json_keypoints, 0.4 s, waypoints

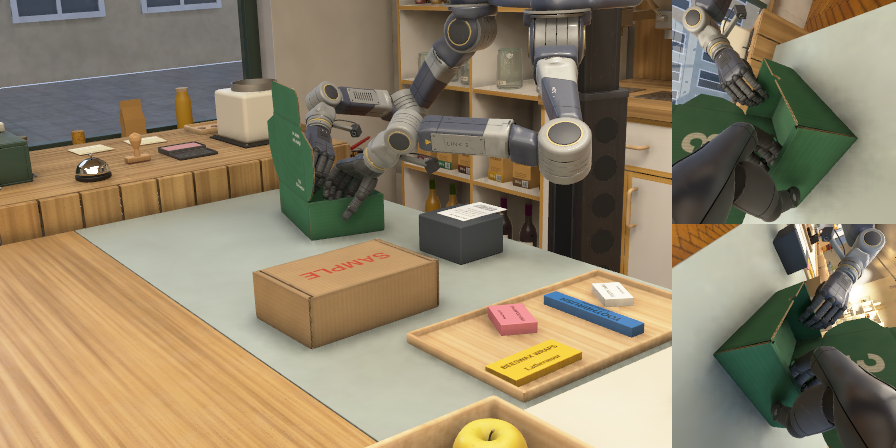R 525 -121 853, 49 12 -86, -10 99 8, 13, tips 16 37 123, 21 65 125, 4 65 125, -12 66 121, -27 66 110. L 510 120 853, 50 -6 -87, -1 100 -8, 25, tips 15 -27 124, 21 -67 126, 4 -67 125, -13 -67 121, -28 -69 109. Base. Camera 957 1788 1338, -24 -93 -28, -96 26 -5
{"right": {"points": [466.2, -135.0, 957.0, 526.7, -136.9, 852.1, 523.3, -104.4, 854.7], "thumb": [16.0, 37.3, 123.4], "index": [21.4, 65.2, 124.8], "middle": [4.2, 65.0, 124.8], "ring": [-12.4, 65.6, 121.4], "little": [-27.0, 66.2, 109.8]}, "left": {"points": [449.9, 128.0, 957.3, 509.4, 142.9, 851.7, 509.8, 97.9, 855.2], "thumb": [14.9, -26.6, 124.4], "index": [21.2, -66.5, 125.6], "middle": [4.3, -67.1, 125.1], "ring": [-12.7, -66.7, 121.5], "little": [-27.9, -69.2, 109.5]}, "base": [0.0, 0.0, 0.000]}

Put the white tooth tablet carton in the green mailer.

{"right": {"points": [482.6, -137.9, 1043.8, 524.6, -148.7, 929.6, 523.2, -103.2, 933.9], "thumb": [15.1, 26.8, 123.5], "index": [21.4, 67.9, 124.8], "middle": [4.2, 67.4, 125.7], "ring": [-12.4, 67.8, 121.4], "little": [-27.0, 70.6, 109.3]}, "left": {"points": [466.0, 132.7, 1043.8, 504.9, 164.0, 927.8, 511.4, 86.5, 935.4], "thumb": [15.0, -6.2, 124.3], "index": [21.2, -87.6, 125.6], "middle": [4.3, -86.7, 125.6], "ring": [-12.7, -84.0, 122.0], "little": [-28.5, -89.3, 108.5]}, "base": [0.2, -0.1, 0.000]}
